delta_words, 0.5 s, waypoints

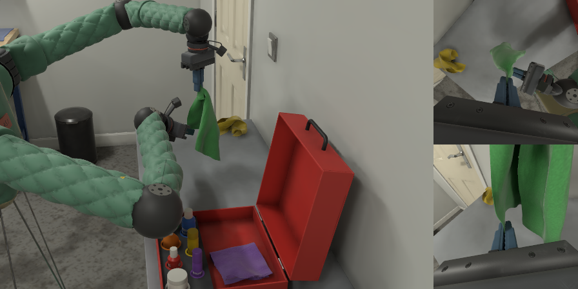R -87 704 1513, 57 47 67, 76 0 -64, 2. L -56 544 1511, 0 100 0, -65 0 -76, 2. Base. Camera 831, 0 45 90, 100 -1 0

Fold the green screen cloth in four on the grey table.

R right 3 up 14 near 14 tipnear 4 ccw 1 tipleft 3 close 1 L right 1 down 6 away 11 tipnear 3 cw 1 tipright 3 open 1 B500500500
